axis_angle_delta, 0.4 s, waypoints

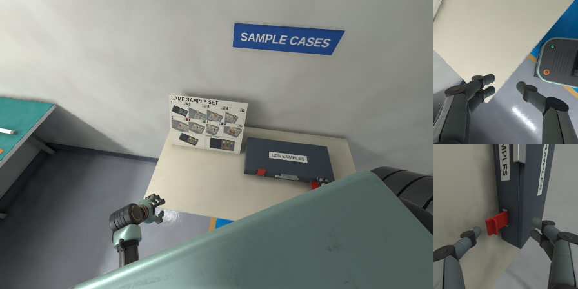R 199 -585 67, 64 -46 -62, 55 -30 78, 84, tips 0 -51 145, 12 50 147, -12 50 147. L 369 153 103, 29 -22 -93, -95 -13 -27, 36, tips 0 27 145, 12 -26 147, -12 -26 147. Base. Head -20 57. Camera 115 -25 887, 51 -18 -84, -34 -94 0

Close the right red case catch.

right position: 2.6 -1.5 -0.7; rotation: 0.38 0.93 0.00 2.0; gripper: 8.5; index: 0.0 0.1 0.0; middle: 0.0 0.1 0.0
left position: 0.0 0.0 0.0; rotation: 0.06 1.00 -0.02 0.1; gripper: 3.6; thumb: 0.0 0.0 0.0; index: 0.0 0.0 0.0; middle: 0.0 0.0 0.0
base: 0.0 0.0 0.0
